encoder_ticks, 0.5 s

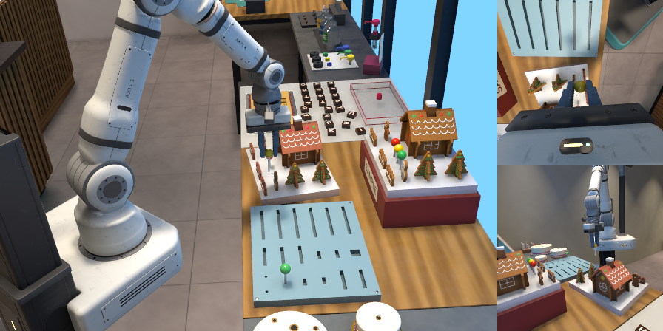R joints 13 22 118 0 41 -59, 498 -103 154, -1 0 -100, -72 69 1, 23. Torso joints 506. Base. Camera -428 -853 874, 63 56 -54, 64 -77 -6
2198,2296,3386,2047,2520,1372,23,506,0,0,2048

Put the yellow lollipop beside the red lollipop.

2098,2430,3236,2050,2534,1444,17,506,0,0,2048
